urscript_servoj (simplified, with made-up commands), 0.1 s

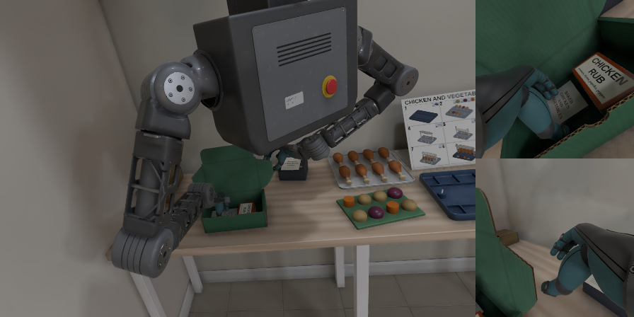R joints -9 64 -64 129 -64 -56 145, 316 -162 146, 48 50 -72, 87 -35 34, 52, tips 15 13 124, 24 80 126, 6 80 125, -10 40 66. L joints -12 33 -40 110 12 -37 6, 336 81 21, 8 -7 -99, -74 66 -11, 60, tips 16 -9 124, 23 -84 125, 7 -84 125, -10 -40 66. Torso joints 625. Base. Camera -523 441 680, 79 -44 -42, -55 -82 -18
right: servoj([-0.1562, 1.1159, -1.1227, 2.2468, -1.1123, -0.9711, 2.5384])
right: rq_move(117)
right: set_thumb([0.015, 0.013, 0.124])
right: set_index([0.024, 0.080, 0.126])
right: set_middle([0.006, 0.080, 0.125])
right: set_ring([-0.010, 0.040, 0.066])
left: servoj([-0.2036, 0.5757, -0.7046, 1.9252, 0.2062, -0.6373, 0.1066])
left: rq_move(97)
left: set_thumb([0.016, -0.009, 0.124])
left: set_index([0.023, -0.084, 0.125])
left: set_middle([0.007, -0.084, 0.125])
left: set_ring([-0.010, -0.040, 0.066])
set_torso([0.625])
set_base([0.000, 0.000, 0.0000])

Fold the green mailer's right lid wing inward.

right: servoj([-0.1532, 1.1103, -1.1207, 2.2476, -1.1027, -0.9715, 2.5247])
left: servoj([-0.2077, 0.5710, -0.7056, 1.9008, 0.1994, -0.6158, 0.1046])
left: rq_move(96)
left: set_thumb([0.015, -0.010, 0.124])
left: set_index([0.024, -0.084, 0.125])
left: set_middle([0.006, -0.086, 0.126])
set_torso([0.624])
